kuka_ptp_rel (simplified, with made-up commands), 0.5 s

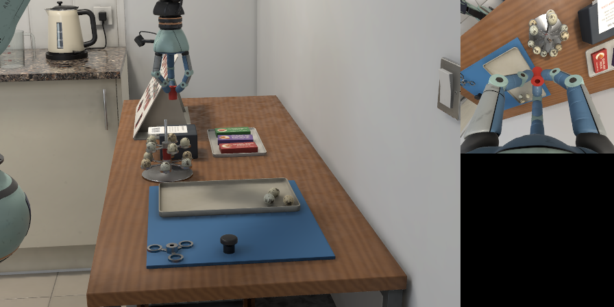R joints -4 21 93 -1 59 0, 501 32 254, 0 -1 -100, 100 7 0, 16, tips 0 -16 146, 14 8 146, -14 8 146. Torso joints 290. Base. Camera -391 -1524 637, 54 79 -30, 82 -57 -1

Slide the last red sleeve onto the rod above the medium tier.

PTP_REL {A1 -5.27, A2 3.38, A3 0.40, A4 -0.88, A5 -3.99, A6 2.21}
GRIP(1.3)
